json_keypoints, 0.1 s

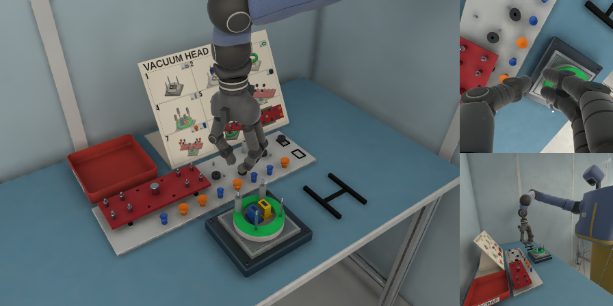R 738 -85 156, -8 -3 -100, -83 -54 8, 14, tips 0 -19 177, 15 18 178, -15 18 178. Base. Camera 101 261 755, 70 -35 -63, -45 -89 0
{"arm": {"points": [747.8, -82.0, 275.2, 752.6, -75.8, 154.3, 723.9, -94.6, 157.1], "thumb": [0.0, -19.0, 176.6], "index": [15.2, 18.4, 178.1], "middle": [-15.2, 17.6, 178.2]}, "base": [0.0, 0.0, 0.000]}

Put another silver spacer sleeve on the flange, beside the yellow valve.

{"arm": {"points": [797.3, -114.1, 260.1, 804.0, -109.1, 139.2, 773.7, -125.0, 141.8], "thumb": [0.0, -19.1, 176.6], "index": [15.2, 18.5, 178.1], "middle": [-15.2, 18.0, 178.2]}}
